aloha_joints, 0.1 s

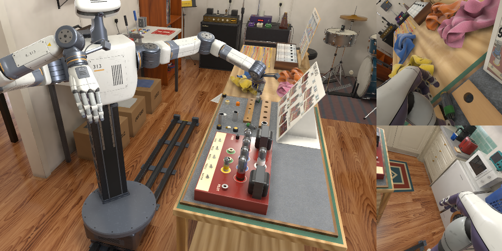R joints 107 45 -72 110 78 -98 62, 524 -167 336, 0 0 -100, 100 0 0, 96, tips 15 -12 123, 21 106 124, 4 106 125, -13 107 122, -28 104 102. L joints 76 100 -94 75 59 -84 109, 244 814 49, -2 3 -100, 60 -80 -3, 46, tips 15 -5 124, 15 -89 125, 6 -43 74, -10 -40 66, -21 -40 59. Torso joints 701. Base. Camera 1399 -341 788, -74 44 -51, 50 86 2
[1.329, 1.745, -1.643, 1.306, 1.029, -1.462, 1.899, 0.48, 0.015, -0.005, 0.124, 0.015, -0.089, 0.125, 0.006, -0.043, 0.074, -0.010, -0.040, 0.066, -0.021, -0.040, 0.059, 1.864, 0.790, -1.259, 1.926, 1.358, -1.707, 1.084, 1.00, 0.015, -0.012, 0.123, 0.021, 0.106, 0.124, 0.004, 0.106, 0.125, -0.013, 0.107, 0.122, -0.028, 0.104, 0.102, 0.701, 0.000, 0.000, 0.000]

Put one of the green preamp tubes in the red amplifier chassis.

[1.310, 1.752, -1.672, 1.322, 1.035, -1.393, 1.878, 0.49, 0.015, -0.004, 0.124, 0.015, -0.089, 0.125, 0.006, -0.043, 0.074, -0.010, -0.040, 0.066, -0.022, -0.040, 0.058, 1.864, 0.790, -1.258, 1.927, 1.358, -1.707, 1.084, 1.00, 0.015, -0.012, 0.123, 0.021, 0.106, 0.124, 0.004, 0.106, 0.125, -0.013, 0.107, 0.122, -0.028, 0.104, 0.102, 0.701, 0.000, 0.000, 0.000]
